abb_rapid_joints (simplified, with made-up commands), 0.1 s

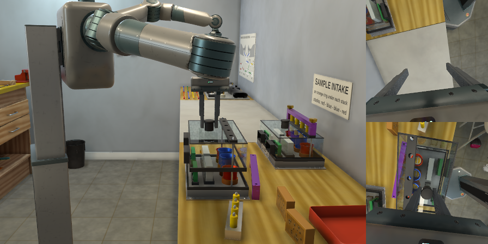R joints 65 69 -72 139 79 -92 2, 404 -326 202, 1 1 -100, -92 40 -1, 37. L joints 111 28 -123 66 116 -78 93, 750 275 327, 0 0 -100, -89 46 0, 128. Torso joints 864. Base. Camera -164 -1388 483, 39 89 -22, 92 -40 0
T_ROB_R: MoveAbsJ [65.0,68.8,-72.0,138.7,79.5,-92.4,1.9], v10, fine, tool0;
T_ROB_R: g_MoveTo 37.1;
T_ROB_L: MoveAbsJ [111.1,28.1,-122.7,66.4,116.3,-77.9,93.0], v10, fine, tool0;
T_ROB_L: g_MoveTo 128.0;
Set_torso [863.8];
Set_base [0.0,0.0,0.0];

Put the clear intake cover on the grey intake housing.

T_ROB_R: MoveAbsJ [64.4,68.6,-72.3,138.7,78.5,-92.0,2.0], v40, fine, tool0;
T_ROB_R: g_MoveTo 0.2;
T_ROB_L: MoveAbsJ [111.1,28.2,-122.7,66.4,116.3,-77.9,93.0], v10, fine, tool0;
